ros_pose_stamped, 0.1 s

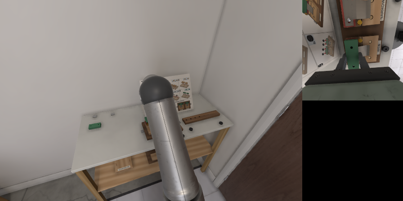R 597 -75 78, 0 -1 -100, -100 1 0, 35. Base. Camera 16 123 677, 77 -25 -59, -31 -95 0
pose: {position: {x: 0.5966, y: -0.0745, z: 0.0776}, orientation: {x: 0.703, y: -0.711, z: 0.004, w: 0.004}}
gripper: {position: 0.0350}
base: {forward: 0.0000, left: 0.0000, turn_left: 0.000}

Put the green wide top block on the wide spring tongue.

pose: {position: {x: 0.5966, y: -0.0745, z: 0.0726}, orientation: {x: 0.703, y: -0.711, z: 0.004, w: 0.005}}
gripper: {position: 0.0240}
